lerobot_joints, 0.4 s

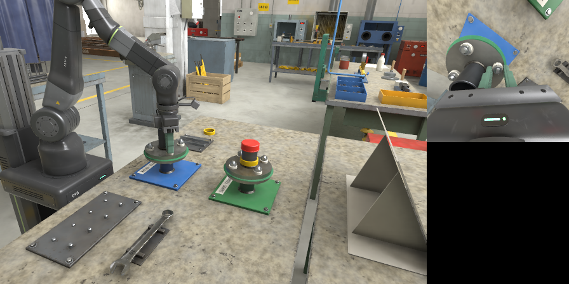R joints -22 24 101 0 55 -18, 453 88 124, 0 0 -100, 64 -77 0, 25. Torso joints 462. Base. Camera 910 -653 523, -35 85 -40, 92 39 3
{"j1.pos": -21.9, "j2.pos": 24.0, "j3.pos": 100.9, "j4.pos": -0.1, "j5.pos": 54.8, "j6.pos": -17.8, "grip.pos": 23, "t1.pos": 461.5, "forward.pos": 0.0, "left.pos": 0.0, "turn_left.pos": 0.0}

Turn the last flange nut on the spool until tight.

{"j1.pos": -21.8, "j2.pos": 24.1, "j3.pos": 100.7, "j4.pos": 0.2, "j5.pos": 55.0, "j6.pos": -72.9, "grip.pos": 23, "t1.pos": 461.5, "forward.pos": -0.1, "left.pos": 0.1, "turn_left.pos": 0.0}
